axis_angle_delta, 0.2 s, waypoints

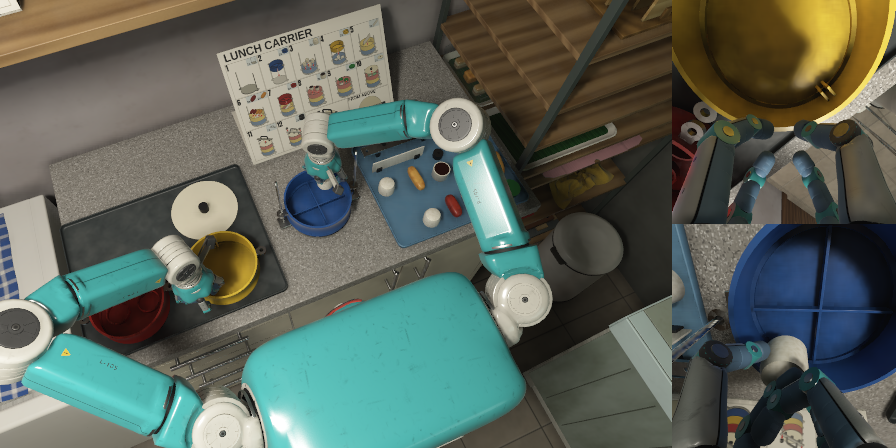R 515 -95 87, 10 -8 -99, 68 73 1, 37, tips 0 -25 122, -17 0 79, 0 26 126, 11 0 102. L 339 262 83, 1 -1 -100, 3 -100 1, 28, tips 0 21 123, 21 0 122, 0 -21 123, -20 0 123. Base. Camera -93 126 1156, 40 -17 -90, -38 -93 0

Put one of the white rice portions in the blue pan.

right position: -0.1 0.2 -1.4; gripper: 2.3; thumb: 0.0 0.3 -0.1; index: 0.0 0.0 0.1; middle: 0.0 -0.4 0.0; ring: 0.3 0.0 -0.4
left position: 0.0 0.0 0.0; gripper: 2.8; index: 0.1 0.0 0.0; middle: 0.0 -0.1 0.0; ring: -0.1 0.0 0.0
